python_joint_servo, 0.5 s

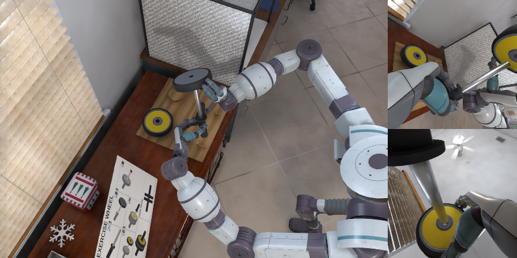R joints 131 63 -104 106 -90 -74 100, 812 -287 482, 73 -14 67, -43 66 61, 119, tips 22 -25 146, 31 140 148, 6 135 150. L joints 94 6 -32 76 97 -77 56, 785 -198 277, -68 -73 -6, -69 61 38, 27, tips 22 -35 153, 29 -82 155, 5 -82 154. Torso joints 284. Base. Camera 710 510 1599, 7 -46 -89, -98 -18 2
right.servo_j([2.288, 1.095, -1.809, 1.857, -1.562, -1.290, 1.741])
right.gripper.move(0.119)
right.move_thumb(0.022, -0.025, 0.146)
right.move_index(0.031, 0.140, 0.148)
right.move_middle(0.006, 0.135, 0.150)
left.servo_j([1.636, 0.108, -0.550, 1.323, 1.690, -1.349, 0.979])
left.gripper.move(0.027)
left.move_thumb(0.022, -0.035, 0.153)
left.move_index(0.029, -0.082, 0.155)
left.move_middle(0.005, -0.082, 0.154)
torso.move(0.284)
base.move(0.000, 0.000, 0.000)

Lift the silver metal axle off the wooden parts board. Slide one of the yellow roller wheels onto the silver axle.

right.servo_j([2.277, 1.101, -1.808, 1.867, -1.561, -1.298, 1.738])
right.move_thumb(0.021, 0.007, 0.153)
right.move_index(0.028, 0.108, 0.156)
right.move_middle(0.007, 0.124, 0.152)
left.servo_j([1.636, 0.108, -0.550, 1.325, 1.690, -1.348, 0.979])
left.gripper.move(0.012)
left.move_thumb(0.026, -0.073, 0.139)
left.move_index(0.029, -0.055, 0.145)
left.move_middle(0.006, -0.069, 0.149)
